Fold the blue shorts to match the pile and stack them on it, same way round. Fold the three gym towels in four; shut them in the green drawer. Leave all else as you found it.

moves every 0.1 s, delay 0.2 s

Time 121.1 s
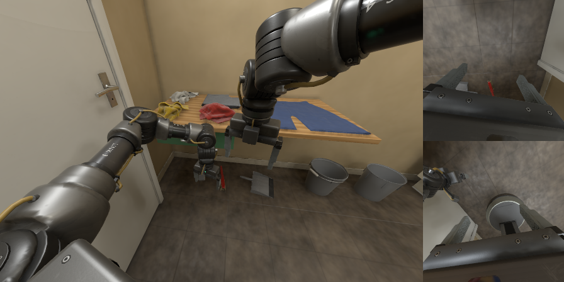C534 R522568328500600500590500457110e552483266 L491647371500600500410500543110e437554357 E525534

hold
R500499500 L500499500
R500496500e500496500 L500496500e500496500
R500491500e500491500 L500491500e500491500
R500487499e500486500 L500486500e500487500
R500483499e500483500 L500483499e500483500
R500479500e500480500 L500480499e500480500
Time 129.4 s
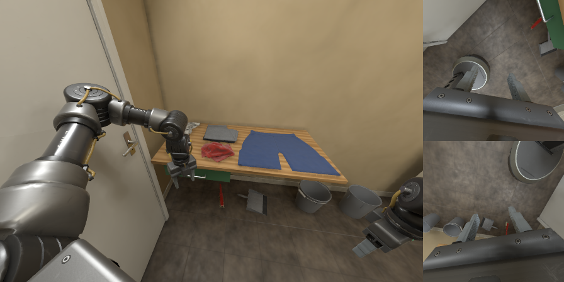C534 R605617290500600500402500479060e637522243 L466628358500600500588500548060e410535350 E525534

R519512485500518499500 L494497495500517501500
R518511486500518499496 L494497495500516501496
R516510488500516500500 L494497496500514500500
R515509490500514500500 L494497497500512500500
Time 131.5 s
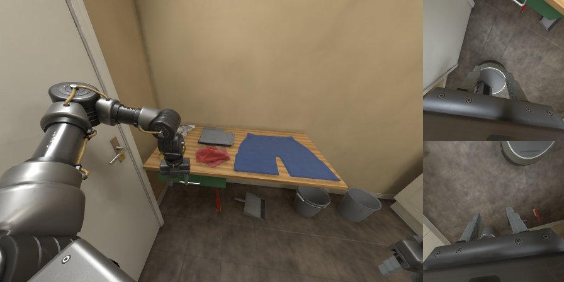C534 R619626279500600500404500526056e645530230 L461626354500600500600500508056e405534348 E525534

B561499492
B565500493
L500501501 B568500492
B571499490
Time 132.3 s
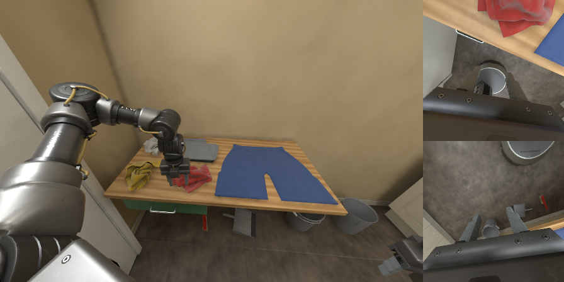C534 R619626279500600500404500526056e645530230 L461626354500600500600500508056e405534348 E525534

B572499491
B569499491
B567499491
B564499492
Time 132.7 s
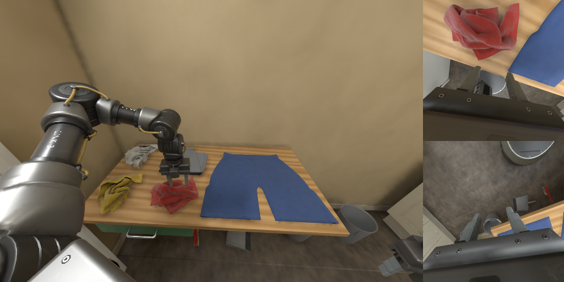C534 R619626279500600500403500526056e646530233 L461626354500600500600500508056e407534351 E525534

B560500493
B556500493
B550500492
B545500492
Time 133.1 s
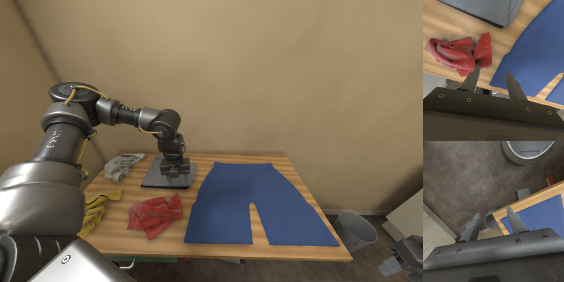C534 R619626279500600500403500526056e644530230 L461626354500600500600500508056e405534348 E525534

B539500494
B533500495
B525500496
B519500497
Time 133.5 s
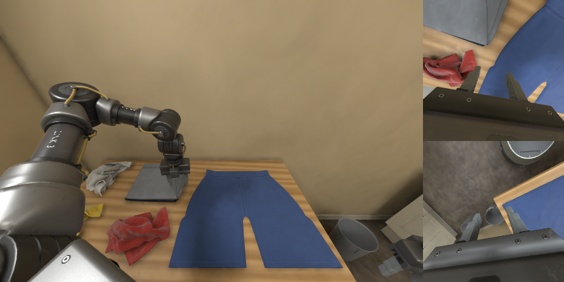C534 R619626279500600500403500526056e644530230 L461626354500600500600500508056e405534348 E525534

B511500498
hold
hold
hold
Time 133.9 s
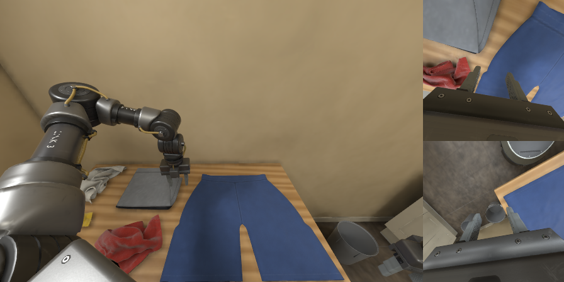C534 R619626279500600500403500526056e644530230 L461626354500600500600500508056e405534347 E525534

hold
hold
hold
hold
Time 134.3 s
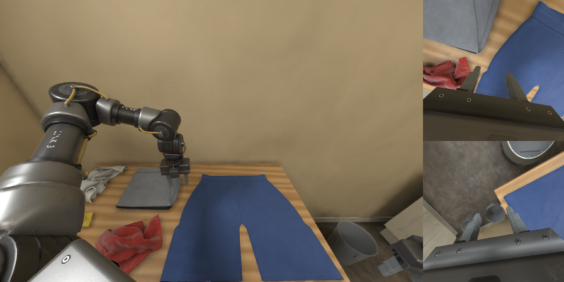C534 R619626279500600500403500526056e645530231 L461626355500600500600500508056e405534348 E525534

hold
E499502
E489518
E473546
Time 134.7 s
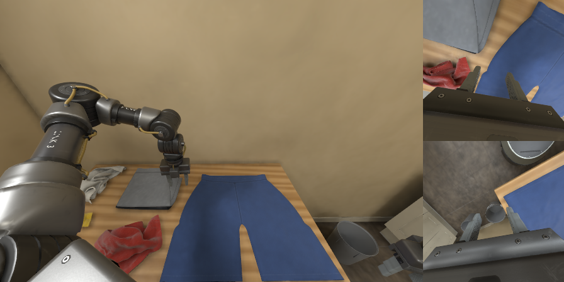C534 R619626279500600500403500526056e645530231 L461626355500600500600500508056e405534348 E525534

E457572
E452581
E460568
hold
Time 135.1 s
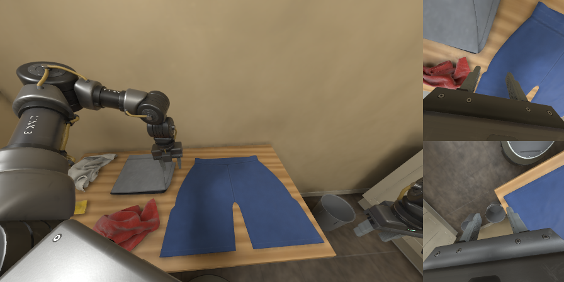C542 R614623291500600500402500518056e644527245 L450623352500600500599500517056e395531341 E520542

hold
hold
hold
hold
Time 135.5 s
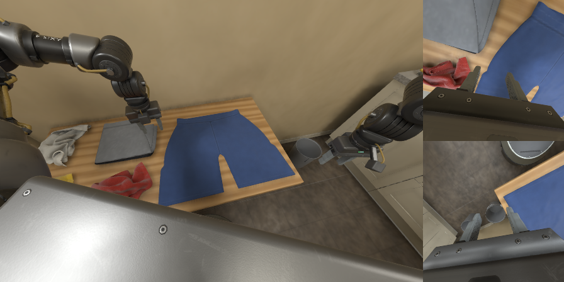C556 R605619310500600500400500504056e641523268 L434619348500600500595500530056e381527329 E512556

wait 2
R497500500500497500500 L500501501500501500500
R493501500500494501500 L501502503500503500500
R488501500501490502500 L501503505501505500500
R485502501501488503500 L502503507501506499500
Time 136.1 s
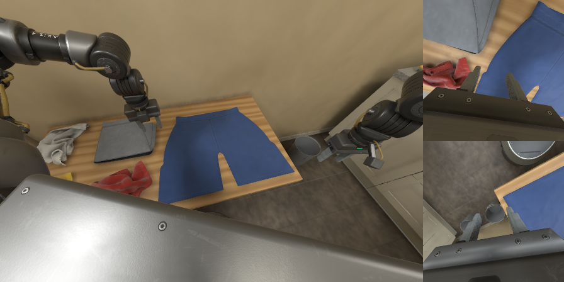C556 R604619310500600500400500501056e640523269 L434619348500600500596500529056e381527329 E512556

R482502501501485503500e499506506 L502504508502508499500
R479503500502482503500e498506507 L502504509502509499500
R478503500502481503500 L502505510502509499500
R478503500502481503497 L503505510502509499497
